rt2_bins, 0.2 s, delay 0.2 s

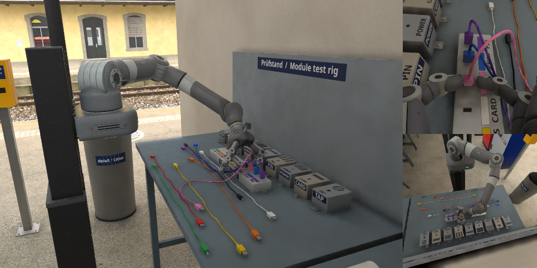R 593 -106 53, -8 -76 -65, -100 7 4, 19, tips 0 -23 157, 30 117 164, 0 19 159, -30 116 164. Base. Camera -35 -1163 554, 35 89 -28, 93 -38 -3

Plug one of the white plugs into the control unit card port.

0 129 137 142 138 117 128 205 128 129 128 128 128 128 128 127 129 128 128 128 128 128 128
